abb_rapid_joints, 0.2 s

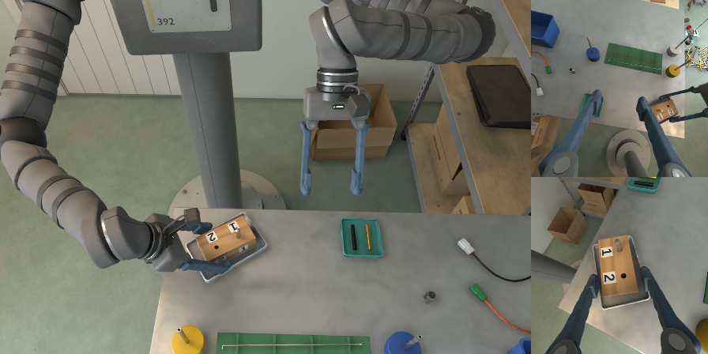R joints 59 19 -61 78 -120 101 -97, 528 32 36, -26 55 -79, 91 42 -1, 81. L joints 72 60 -55 132 -155 118 22, 511 255 231, 56 -2 -83, -5 -100 0, 70. Camera 886 121 819, -56 3 -83, 6 100 0
T_ROB_R: MoveAbsJ [59.0,19.0,-60.6,77.7,-120.0,101.3,-96.7], vmax, fine, tool0;
T_ROB_R: g_MoveTo 81.2;
T_ROB_L: MoveAbsJ [72.2,59.7,-55.1,132.3,-154.5,117.8,21.5], vmax, fine, tool0;
T_ROB_L: g_MoveTo 70.4;

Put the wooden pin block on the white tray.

T_ROB_R: MoveAbsJ [61.3,20.3,-60.3,78.4,-118.8,103.5,-96.9], vmax, fine, tool0;
T_ROB_R: g_MoveTo 85.7;
